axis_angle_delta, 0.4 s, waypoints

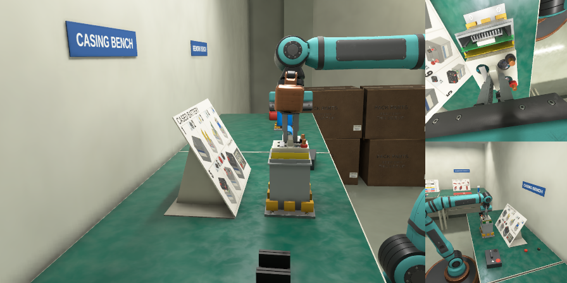R 400 112 190, -1 26 -96, -100 -6 0, 14. Camera 350 1092 403, 25 -94 -22, -97 -25 -4

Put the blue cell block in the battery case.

position: 0.0 0.0 -1.5; rotation: -0.59 0.81 0.04 0.2; gripper: 0.0
